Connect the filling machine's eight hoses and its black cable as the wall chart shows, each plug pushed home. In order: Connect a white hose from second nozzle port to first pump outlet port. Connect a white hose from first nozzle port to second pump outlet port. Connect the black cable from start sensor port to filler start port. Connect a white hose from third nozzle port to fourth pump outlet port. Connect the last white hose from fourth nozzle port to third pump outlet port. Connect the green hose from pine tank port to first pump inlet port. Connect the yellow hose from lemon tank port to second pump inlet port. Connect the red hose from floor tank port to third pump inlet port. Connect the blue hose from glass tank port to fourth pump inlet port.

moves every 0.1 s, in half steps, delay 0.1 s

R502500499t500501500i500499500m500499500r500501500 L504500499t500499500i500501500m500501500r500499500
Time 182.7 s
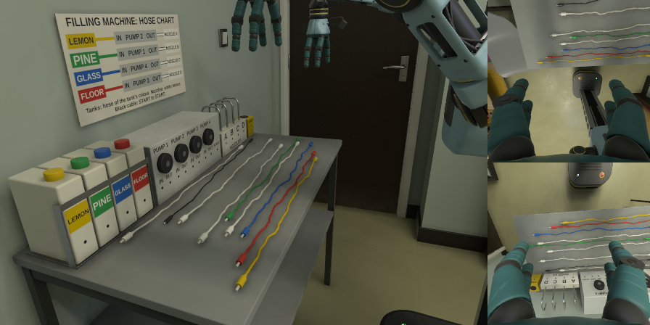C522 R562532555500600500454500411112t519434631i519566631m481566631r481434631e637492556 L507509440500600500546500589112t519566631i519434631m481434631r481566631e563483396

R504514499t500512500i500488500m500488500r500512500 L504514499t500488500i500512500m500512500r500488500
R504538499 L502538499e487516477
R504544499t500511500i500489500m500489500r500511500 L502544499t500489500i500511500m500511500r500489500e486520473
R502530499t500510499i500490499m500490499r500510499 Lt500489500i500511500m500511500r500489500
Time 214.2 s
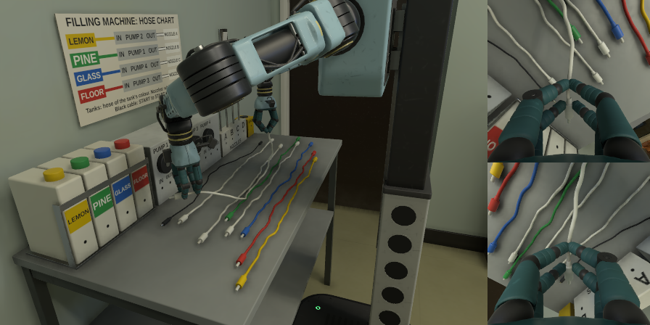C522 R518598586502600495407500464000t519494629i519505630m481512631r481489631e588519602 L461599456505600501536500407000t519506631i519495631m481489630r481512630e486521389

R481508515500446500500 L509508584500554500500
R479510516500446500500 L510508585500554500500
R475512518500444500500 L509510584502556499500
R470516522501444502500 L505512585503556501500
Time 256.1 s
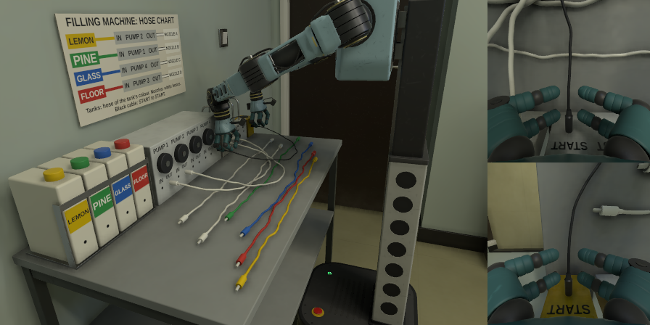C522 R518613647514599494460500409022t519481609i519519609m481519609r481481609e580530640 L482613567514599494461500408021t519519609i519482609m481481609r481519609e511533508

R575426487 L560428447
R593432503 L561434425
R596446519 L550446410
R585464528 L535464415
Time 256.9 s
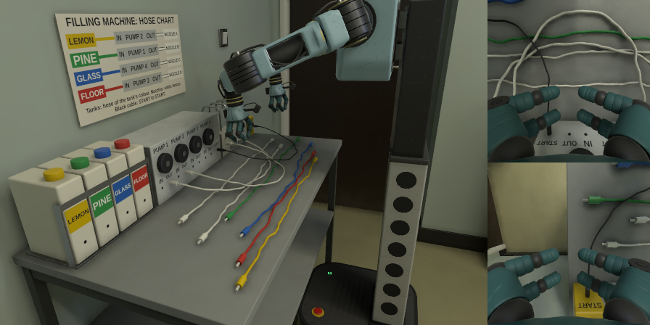C522 R540598650514599494460500409022t519481609i519519609m481519609r481481609e606520652 L495598548514599494461500408021t519519609i519482609m481481609r481519609e501528477

hold
R502498499
hold
hold
L501500497
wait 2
Lt500502503i500498503m500498503r500501503
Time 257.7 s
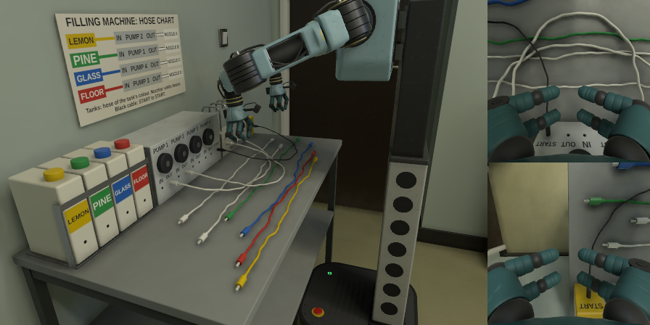C522 R540598650514599494460500409022t519481609i519519609m481519609r481481609e606520652 L495598548514599494461500408021t519519609i519482609m481481609r481519609e501528477

Lt500511513i500488513m500489513r500511513
Lt500527520i500471521m500471521r500529521
Lt500538518i500460519m500460519r500541519
Lt500536510i500464511m500464511r500537511
Li500478504m500478504r500523503
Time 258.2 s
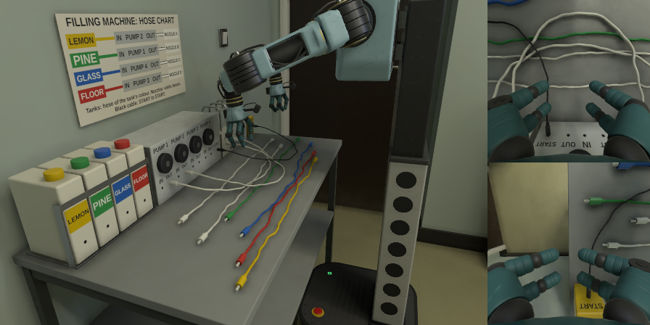C522 R540598650514599494460500409022t519481609i519519609m481519609r481481609e606520652 L495598548514599494461500408082t519550631i519452630m481452630r481549631e501528477

Li500488500m500488500r500512500
Lt500503499r500505499
hold
Rt500499503i500501503m500502503r500498503
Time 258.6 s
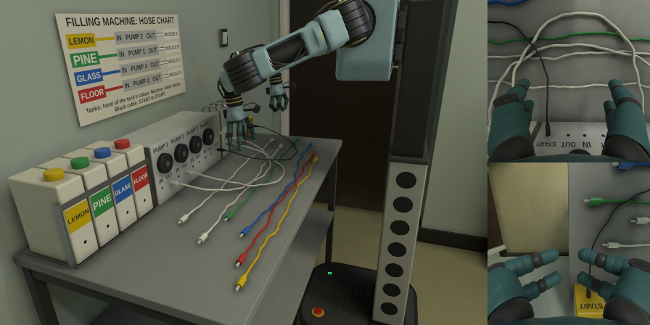C522 R540598650514599494460500409022t519481609i519519609m481519609r481481609e606520652 L495598548514599494461500408112t519566631i519434631m481434631r481566631e501528477

Rt500489513i500511513m500511513r500489513
Rt500473520i500529521m500529521r500471521
Rt500462518i500541519m500540519r500460519
Rt500464510i500537511m500536511r500463511
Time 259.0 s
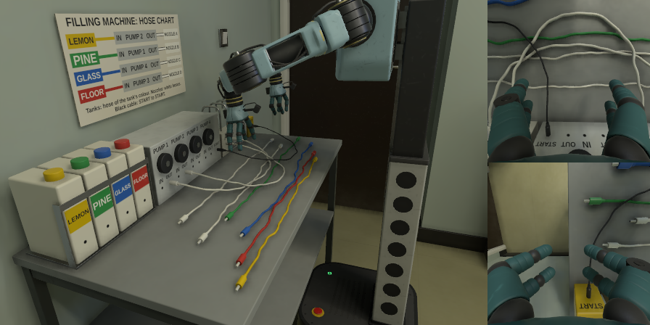C522 R540598650514599494460500409068t519457629i519541628m481541628r481459628e606520652 L495598548514599494461500408112t519566631i519434631m481434631r481566631e501528477

Ri500522503r500478503
Rt500490500i500512500m500512500r500488500
hold
hold
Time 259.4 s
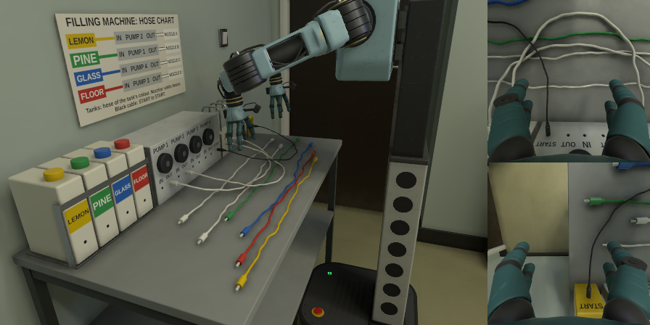C522 R540598650514599494460500409112t519434631i519565631m481565632r481435631e606520652 L495598548514599494461500408112t519566631i519434631m481434631r481566631e501528477

R501498487500510500500t500512500i500488500m500489500r500511500 L496500471501490502500t500487500i500512500m500512500r500488500
R501498473503520501500i500488500 L489500439502478504500
R501498458503536503500 L482500399500462504500t500488500m500511500r500488500e507486401
R500496445506546504500t500510499i500490499m500491499r500510499 L475498369500450504500t500489499i500510499m500510499r500489499e517480379
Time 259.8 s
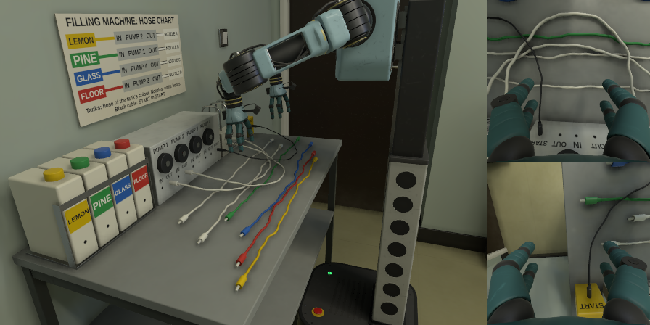C522 R540598647513599493450501413093t519446632i519555632m481555632r481445632e606520652 L493598540513599496471500404093t519553631i519445632m481445632r481555631e501527468

R499496439504554505500t500510499i500489499m500490499r500510499 L472500353501442506500t500488500i500510500m500511500r500489500e529472367
R499498437504556505500t500511500i500489500m500490500r500511500 L469500345499440507500t500488500i500511500m500511500r500489500
R499502437504558505500t500512500i500488500m500489500r500511500 L468502344498438505500t500487500i500511500m500511500r500488500
R499504437504558505500t500512500i500488500m500489500r500512500 L468504344498438505500t500488500i500511500m500511500r500488500
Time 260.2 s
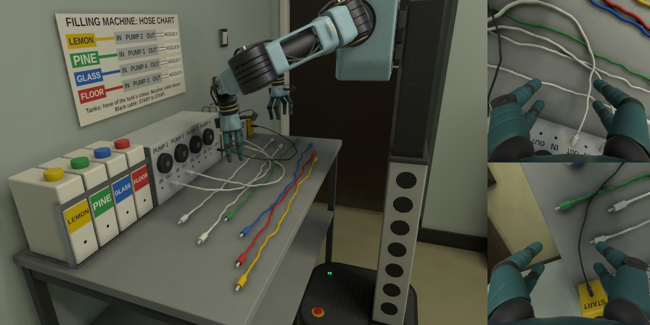C522 R540598637508599493425502434070t519458631i519544631m481545631r481456631e608520652 L488598514510600500506500400068t519540631i519456632m481456631r481543631e507522445

R497504438504560505500t500512500i500488500m500489500r500512500 L467506344500438504500t500488500i500511500m500511500r500488500
R498504440504560505500t500512500i500488500m500489500r500512500 L467506344498440505500t500488500i500511500m500511500r500488500
R498506440503560503500t500512500i500488500m500488500r500512500e488508497 L465508345497440503500t500488500i500512500m500512500r500488500
R496508441501560502500t500512500i500488500m500488500r500512500 L465508345497440503500t500490500i500512500m500512500r500488500
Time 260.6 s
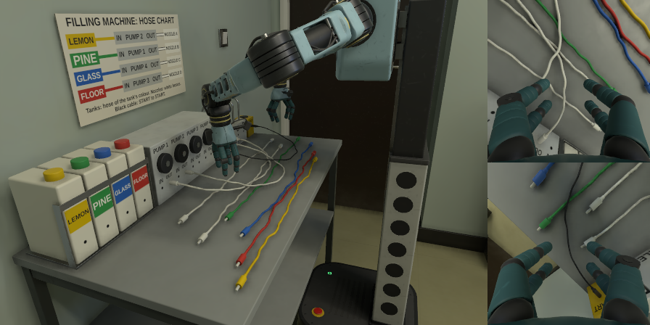C522 R539599626503600494407501464042t519473631i519530631m481533632r481469631e607522651 L482599487507600503541500409041t519525631i519468632m481468632r481530631e519515428

R495510443501560502500t500505500i500488500m500488500r500512500 L463510346499440503500t500495500i500513500m500513500r500489500
R497512443501558502500t500505500i500495500m500493500r500506500 L463510346499440503500t500497500i500506500m500506500r500494500
R497512443501558502500i500495500m500494500r500506500 L464512348499440503500i500506500m500506500r500495500
R496514445501558502500t500504499i500495499m500495499r500505499 L464512348498442501500t500493498i500509497m500509497r500491497
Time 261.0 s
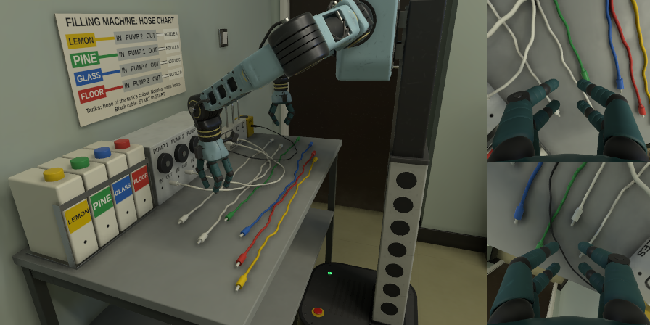C522 R538600618501600495400501495025t519480631i519521631m481523632r481479631e605524651 L476601464504600505568500426025t519519631i519478632m481479632r481521631e526510421

R495514450501556502500t500511496i500483494m500484494r500516494 L464512354498444501500t500499500i500502499m500502499r500498499
R497514453500552500500t500501500i500499500m500498500r500501500 L466512364498448501500i500501500m500501500r500499500
R499512463500542500500t500498501 L471510390498456501500t500503501r500503501
R499508472500532500500 L480508419498468501500r500502501
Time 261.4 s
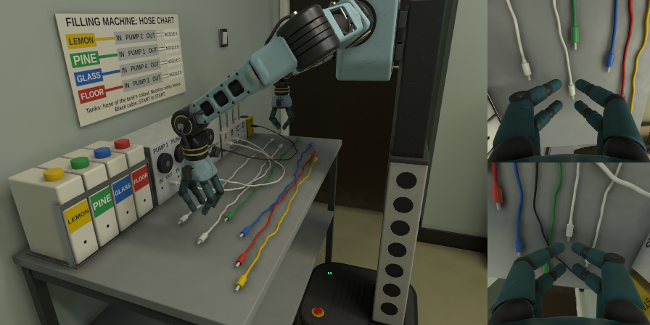C522 R537603609499600495404500527011t519486630i519513629m481514629r481487629e602528649 L469604439503600505588500452019t519517631i519482631m481482631r481517630e530507418

Rm500503501 L489504455498482501500
L497500479
hold
R503500501
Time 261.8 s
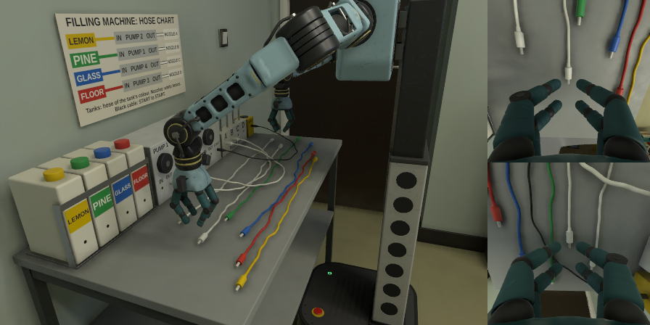C522 R536604606499600496407500537020t519482631i519518631m481518631r481482631e601530648 L467605431502600505593500463021t519518631i519481631m481482631r481518631e530508418

hold
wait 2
R503500503 L503498503
L502498505
R503502503
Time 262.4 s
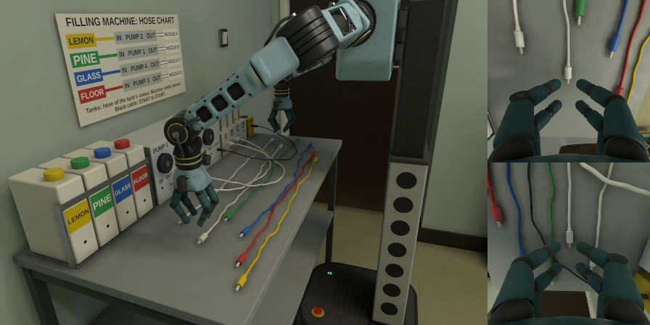C522 R536604606499600495407500537020t519482631i519518631m481518631r481482631e601530648 L467605431502600505593500462021t519518631i519481631m481482631r481518631e530508418

hold
hold
hold
R495514489 L509514516
R489530474 L514530531
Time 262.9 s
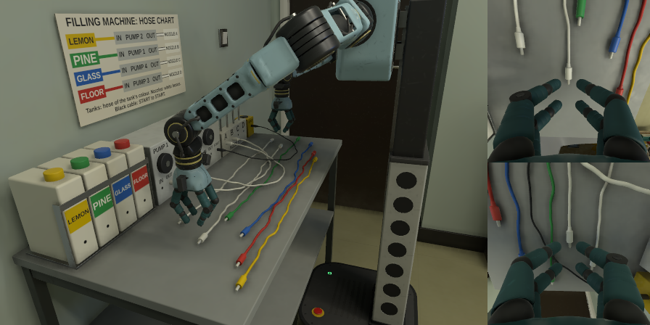C522 R536604606499600495407500537020t519482631i519518631m481518631r481482631e600530647 L467605432502600505593500462021t519518631i519481631m481482631r481518631e530508419

R483546462499500503500 L519544544
R481554456 L520550550501498502500
R485560461e466532473 L518556547
R489558470 L516556537
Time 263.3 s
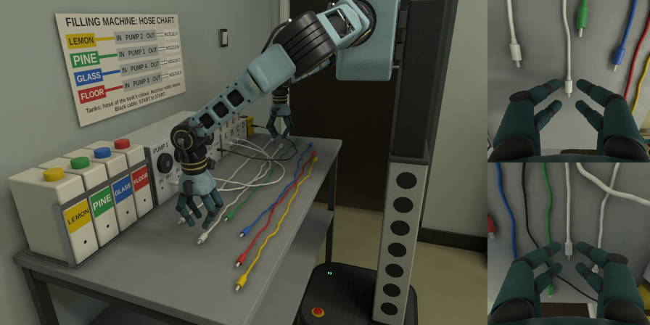C522 R534611601498600495407500537020t519482631i519518631m481518631r481482631e596535644 L469611438502600505593500463021t519518631i519481631m481482631r481518631e528510420

R495550483 L510548522
R499538492 L507538510
R501522497 L503522503
R503510501
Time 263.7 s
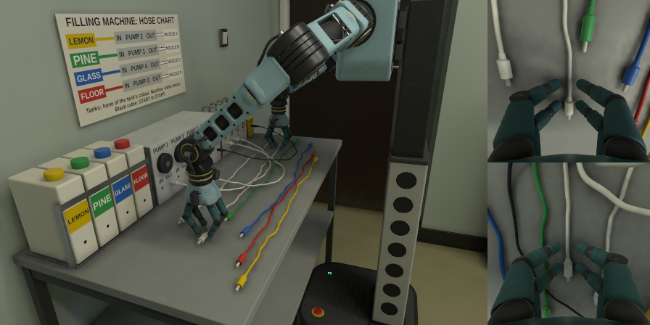C522 R532620597498600495407500537020t519482631i519518631m481518631r481482631e592539641 L471620442502600505593500463021t519518631i519481631m481482631r481518631e526515422

hold
hold
Rt500505500i500495500m500495500r500505500 L502502499t500495500i500505500m500505500r500496500
R503502501
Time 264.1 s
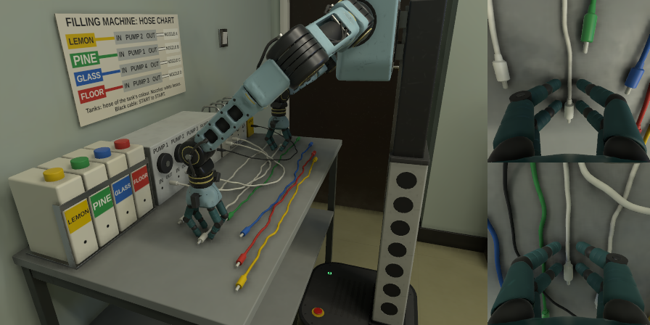C522 R532621597498600495407500537019t519482631i519518631m481518631r481482631e592540640 L471621443501600505593501463020t519518631i519482631m481482631r481518631e525516423

Rt500505500i500495500m500495500 L501502497t500495500i500506500m500505500r500495500
R500502500t500505500i500495500m500495500r500505500 Lt500495500i500506500m500505500r500495500
Rt500505500i500495500m500495500r500505500 Lt500495500i500506500m500505500r500495500
Rt500505500i500495500m500499500r500501500 Lt500495500i500506500m500505500r500495500
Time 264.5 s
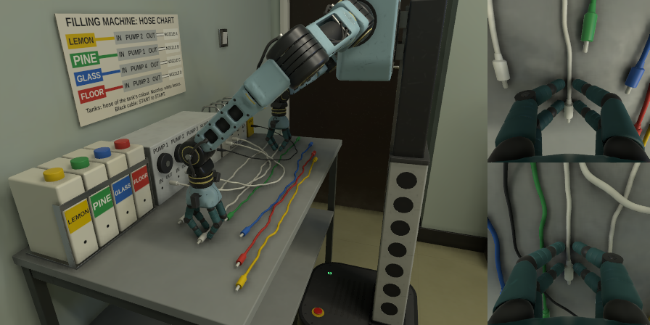C522 R532621597498600495407500537008t519488631i519512631m481514631r481485631e592540640 L471621442501600505593501463008t519512631i519488631m481486631r481515631e525516423

Rt500505500i500495500 Lt500495500i500506500m500501500r500501500
Rt500505500i500495500m500500499r500500499 Lt500495500i500506500r500501500
Rt500506500i500495500 Lt500494499i500506499
Rt500507500i500494500 Lt500493499i500508499
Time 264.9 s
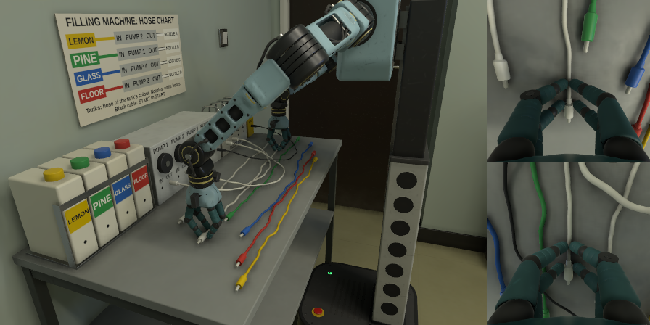C522 R532621597498600495407500537000t519492632i519509632m481514631r481485631e592540640 L471621442501600505593501463000t519508632i519492633m481486631r481515631e525516423

Rt500506499i500492499 Lt500496498i500505498m500503499r500497499
Rt500506497i500492497m500496499r500504499 Lt500483490i500526485m500524488r500477489
Rt500520488i500472483m500475488r500524488 Lt500471481i500541468m500540473r500461474
Rt500531479i500458466m500460473r500539474 Lt500465474i500547455m500546462r500454463
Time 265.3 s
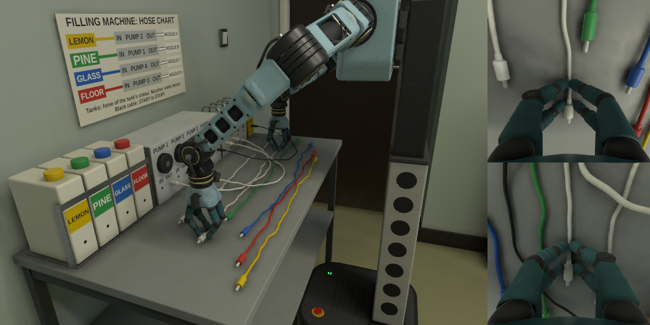C522 R532621597498600495407500537000t519493633i519508633m481513631r481486631e592540640 L471621442501600505593501463000t519507631i519493632m481489631r481513630e525516423

Rt500536472i500453455m500455463r500545464 Lr500455463
Lt500467475i500545456
Rt500533474i500455457
hold
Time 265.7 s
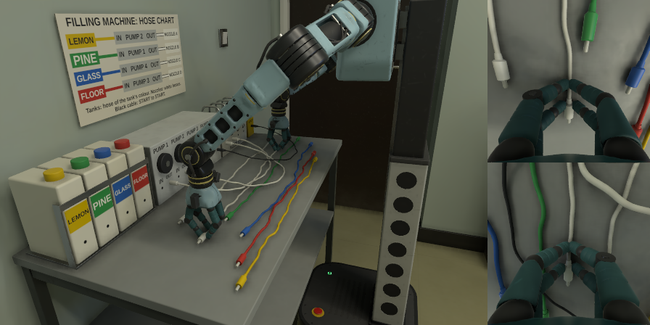C522 R532621597498600495407499537000t519496631i519506632m481511630r481488630e592540640 L471621442501600505593501463000t519506631i519494632m481489631r481512630e525516423

hold
R505474498 L508474499
R511446495500496500500 L519446494500502500500
R523418492500486500500 L547416488500506500500
R538410488500476500500 L579408481500512500500
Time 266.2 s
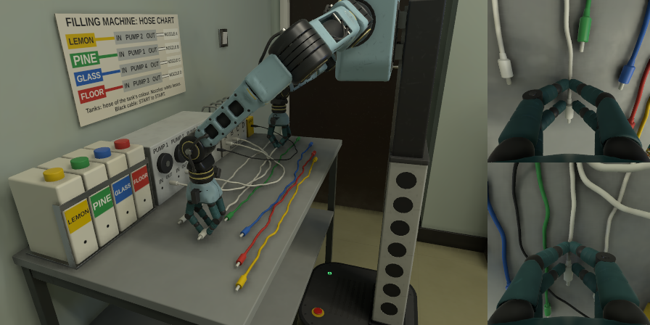C522 R533614596498600495406499535000t519496631i519506632m481511630r481488630e594537642 L473614441501600505593501462000t519506631i519494632m481489631r481512630e529510419

R550416485500466500500 L609414474500516500500e587416453
R555430480499458498500e519466522 L623428472499520498500i500544457e595420463
R549444483499452498500e513468519 L621442486501526497500
R536452488499448498500t500532475 L599450507501534497500
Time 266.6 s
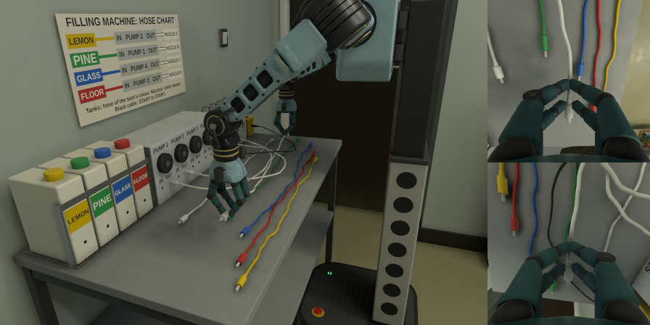C522 R540602593498600495401499516000t519497631i519506632m481511630r481488630e597533646 L490602438501600504589501454000t519506631i519495631m481489631r481512630e541499413

R507462501499452498500 L538460542501540497500
R481472511499458498500 L477468576501544497500
R459484520500468500500 L427480598501542497500
R447494523502476499500 L405490607499540498500
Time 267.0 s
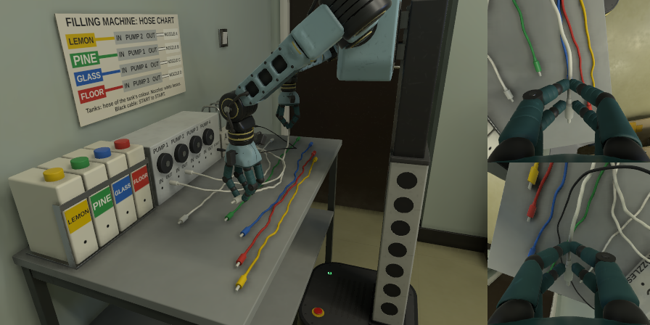C522 R540596594500600494401499487000t519497630i519506632m481511630r481488630e596528647 L493595448503600504573501432000t519506631i519496631m481489631r481512630e544496412

R445498524500480500500 L406496614500536500500
R447500523500478500500 L416498622501538502500
R452502525500476500500 L438500632501540502500i500543458
R456504524501472502500 L456502639501542502500
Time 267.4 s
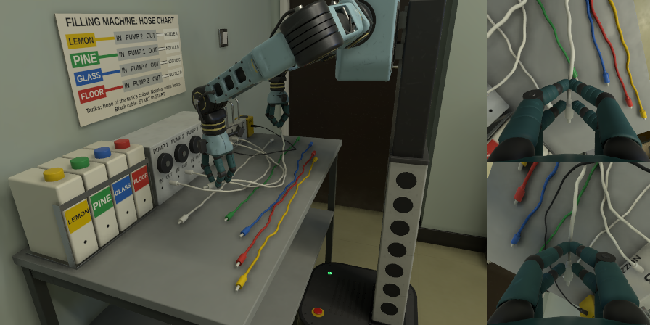C522 R530596598502600495403500474000t519497630i519506632m481511630r481488630e591528646 L478595468505600503556500417000t519506631i519496631m481489631r481512630e528508420

R458506523501470502500 L478504645501544502500
R461506521501468502500 L495506648501544502500
R467508519500466500500 L512508647499544503500e433546582
R470508517501464502500 L523510647501544502500e438542588
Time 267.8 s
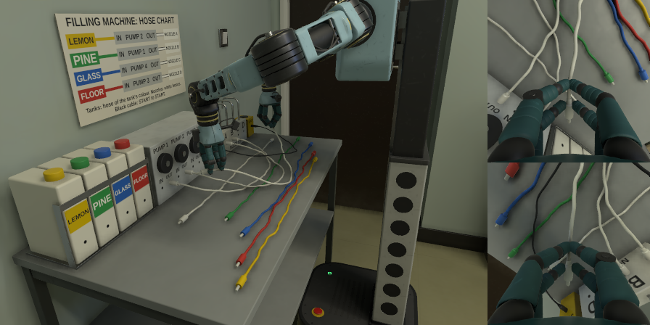C522 R523597602503600495410500456000t519497630i519506632m481511630r481488630e586528644 L475597493505600502533500405000t519506631i519496631m481489631r481512630e515518432

R474508516501462502500 L531510646501546502500e444538592
R477508517501460502500 L536510646501546502500e450538601
R480510515500458500500 L539512644500546500500e455536607
R482512514500456500500 L541512644500548500500
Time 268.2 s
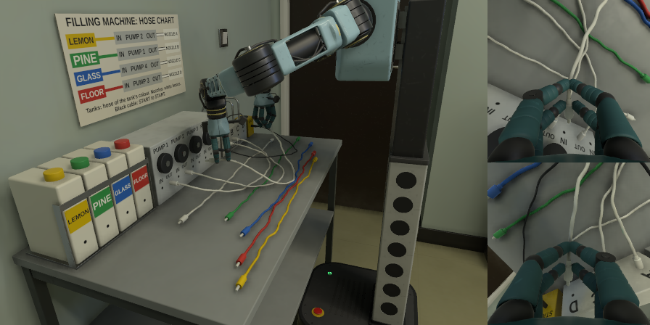C522 R519599604503600496421500439000t519497630i519506632m481511630r481488630e583528643 L479599515505600500509500400000t519506631i519496631m481489631r481512630e508523444

R484514514500454500500 L540514642500550500500
R481520513501450502500 L538520641503552501500
R468532521501452502500 L516532631503550501500
R453544527501454502500 L494544616503544501500
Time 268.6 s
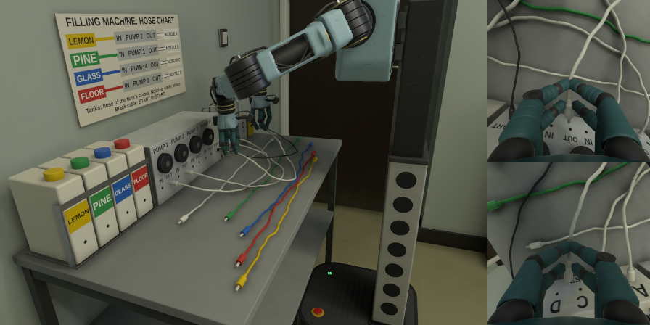C522 R515603607505600497444500417000t519497630i519506632m481511630r481488630e579529640 L486603542505600498476500403000t519506631i519496631m481489631r481512630e502530471

R447546528501466502500 L472546585501534502500
R451540524501478502500e459508466 L464540553501522502500
R469524514501490502500 L473526523
R487510506501496502500
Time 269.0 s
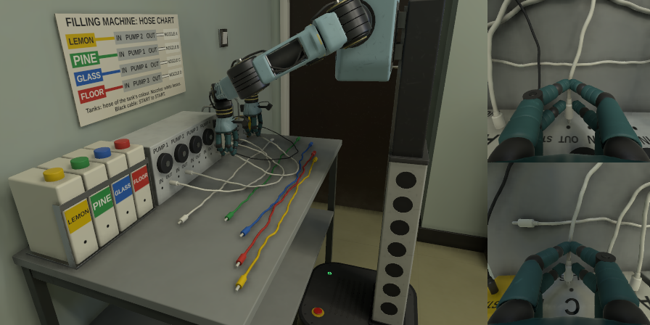C522 R506610612505600497459500409000t519497630i519506632m481511630r481488630e573530635 L481610554505600497460499408000t519506631i519496631m481489631r481512630e503533486

L497502497
hold
hold
hold
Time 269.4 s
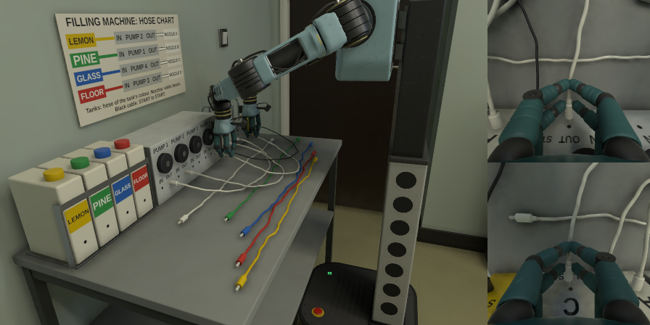C522 R506610612504600498459500409000t519497630i519506632m481511630r481488630e573531635 L480610554505600498460500408000t519506631i519496631m481489631r481512630e503533486

hold
R501498497 L501500497
L501500497
R501498497
hold
L501498497
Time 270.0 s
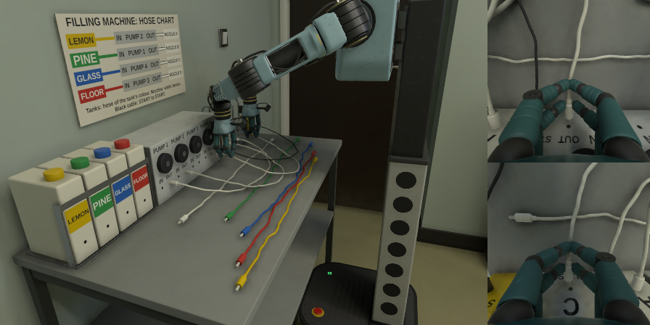C522 R506610612504600498459500409000t519497630i519506632m481511630r481488630e573531635 L480610554505600498460500408000t519506631i519496631m481489631r481512630e503533486

hold
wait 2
R496502500500494500500 L496500502500502500500
R487504501500488500500 L491502504500504500500
R486504502 L490502507
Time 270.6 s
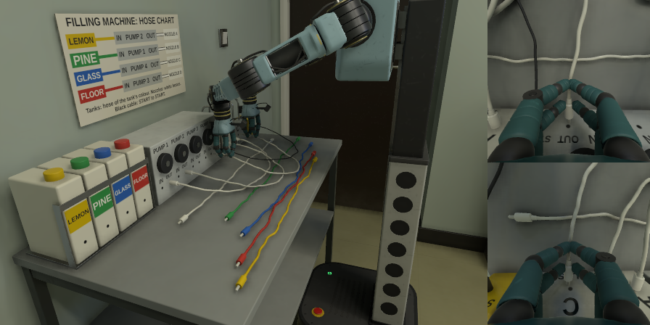C522 R505611612504600498460500408000t519497630i519506632m481511630r481488630e572531635 L480610554505600498460500408000t519506631i519496631m481489631r481512630e503533486

R488500503 L489500505
R491498504 L491500504
R493498503 L493498503
R493498503 L493498503
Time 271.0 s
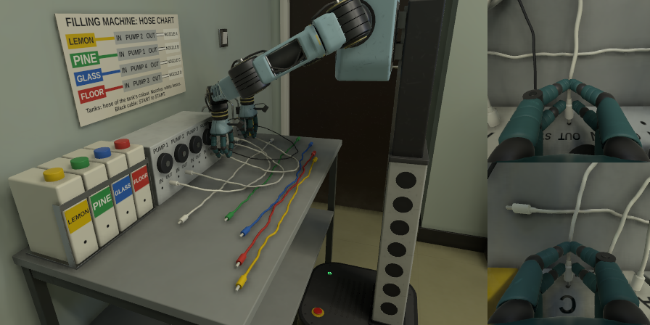C522 R502611613505600498464499407000t519497630i519506632m481511630r481488630e570531632 L477611555505600498459500409000t519506631i519496631m481489631r481512630e504533489

R491498504 L493498503
L495498502
hold
hold
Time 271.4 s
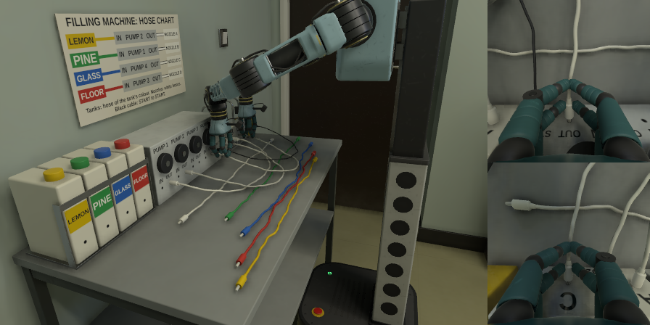C522 R502611613505600498464500407000t519497630i519506632m481511630r481488630e569531631 L476611556505600498459500409000t519506631i519496631m481489631r481512630e504533490

R496498500502500504500 L496500502503500507500
R494498501 L495500502506500515500
R493496503502500505500 L493498503508500518500
R489496505502500505500 L491498504510500518500
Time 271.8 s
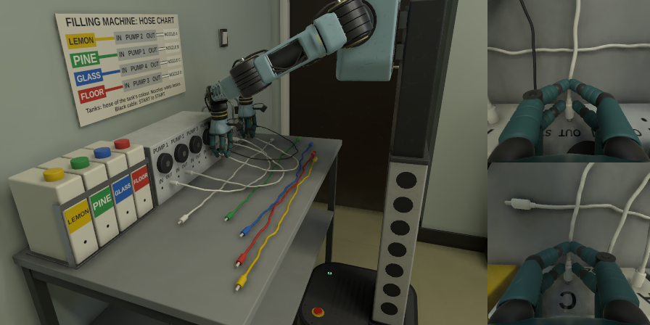C522 R501611613504600498464500407000t519497630i519506632m481511630r481488630e569531632 L476611556502600499459499409000t519506631i519496631m481489631r481512630e504533489

R485496506 L489498505
R483496505 L484496507
R479496507 L480496509502500504500
R478498510 L478496510
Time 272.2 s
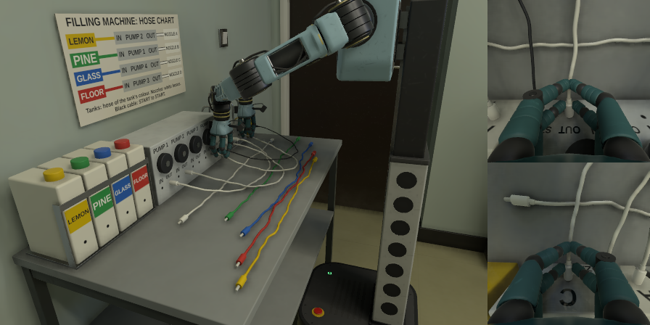C522 R500611613503600499464500407000t519497630i519506632m481511630r481488630e568531631 L475611556495600502459500409000t519505631i519496631m481489631r481512630e504533487

L477498508
hold
R487498506
hold
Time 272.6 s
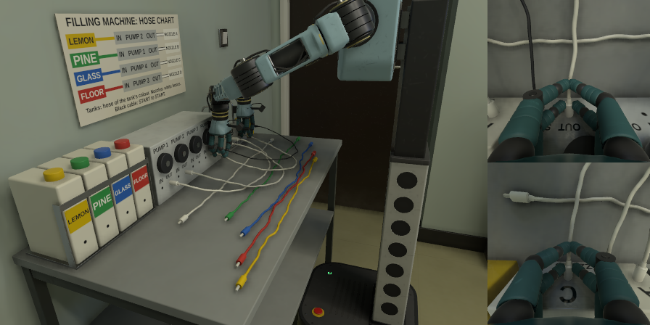C522 R499611614503600499464500407000t519497630i519506632m481511630r481488630e568531630 L474611557495600502459500409000t519505631i519496631m481489631r481512630e504533488

hold
R495498502t500531477m500457464r500543465 L495498502t500468477i500543459m500544463r500457465
R502498499t500522485i500464472m500465476r500535477 L502498499t500477485i500534473m500535475r500465476
R504498498t500501496i500489491m500487493r500514493 L504498498t500496496i500509492m500514493r500486493
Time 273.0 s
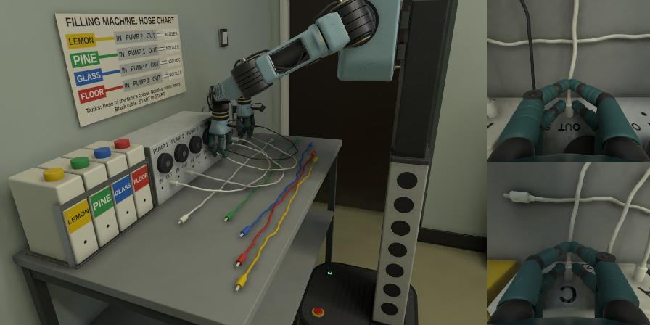C522 R499611614502600499464500407000t519497630i519506632m481511630r481488630e568531630 L474611557494600502459500409000t519506631i519495631m481489631r481512630e504533488

Rt500486501i500509499m500505500r500496501 Lt500511500i500489499m500495500r500504500
R502498499t499484501i500513500m500508501r500494501 Lt500513501i500485500m500492501r500507501
Rt499484502i500515501m500508501r500493501 Lt499514501i500484501m500492500r500507501
Rt500493501 Lt499508501i500490501
